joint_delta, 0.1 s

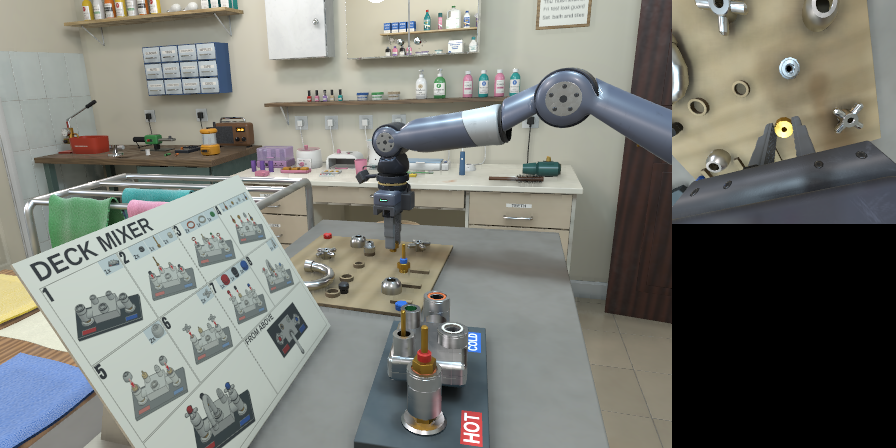R joints 10 72 27 0 81 -3, 718 -117 59, 1 0 -100, -12 -99 0, 25. Torso joints 529. Base. Camera 473 920 416, 33 -90 -28, -94 -33 -4

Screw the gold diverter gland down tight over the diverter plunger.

R473449538500517334475 B500500500
